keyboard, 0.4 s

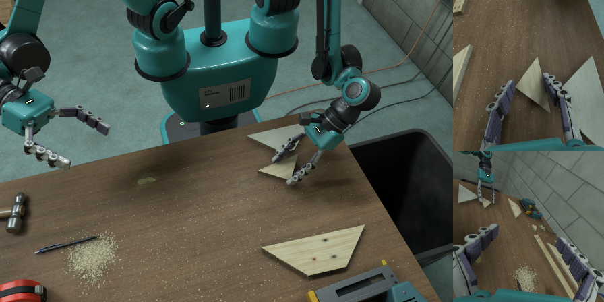R -264 563 400, 86 30 -40, -29 -34 -89, 116. L 152 778 490, -58 77 -28, -43 0 90, 60. Camera 803, 0 82 57, 100 0 0

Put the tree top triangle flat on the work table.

L> r22 x10
